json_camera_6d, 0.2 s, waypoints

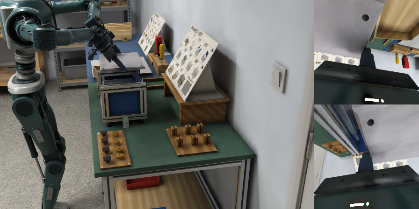R -160 -173 1764, 60 69 40, -18 -38 91, 0. L -209 -282 2010, 60 66 45, -21 -41 89, 0. Base. Camera 1641, -2 -91 -41
{"right": {"position": [-0.160, -0.173, 1.764], "rotation": [-0.777, 0.620, 0.105, -0.178, -0.377, 0.909], "gripper": 0.000}, "left": {"position": [-0.209, -0.282, 2.010], "rotation": [-0.773, 0.625, 0.110, -0.206, -0.411, 0.888], "gripper": 0.000}, "base": [0.000, 0.000, 0.000]}

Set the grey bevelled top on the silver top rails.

{"right": {"position": [-0.165, -0.183, 1.779], "rotation": [-0.773, 0.626, 0.102, -0.221, -0.416, 0.882], "gripper": 0.001}, "left": {"position": [-0.209, -0.278, 1.993], "rotation": [-0.770, 0.628, 0.110, -0.165, -0.364, 0.917], "gripper": 0.001}, "base": [-0.003, -0.030, 0.000]}
